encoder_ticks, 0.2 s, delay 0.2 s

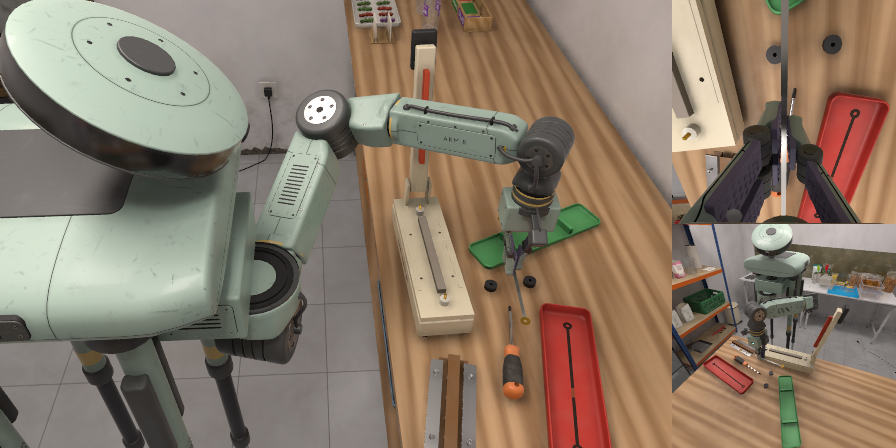R joints -75 112 76 104 -114 -97 -118, 660 149 136, 1 1 -100, 100 -9 1, 4. Torso joints 602. Base. Camera 329 -554 889, 2 73 -68, 100 -4 -1
1190,3320,2915,3231,753,940,709,4,602,0,0,2048

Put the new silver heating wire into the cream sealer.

1183,3338,2904,3266,720,955,598,0,602,0,0,2048
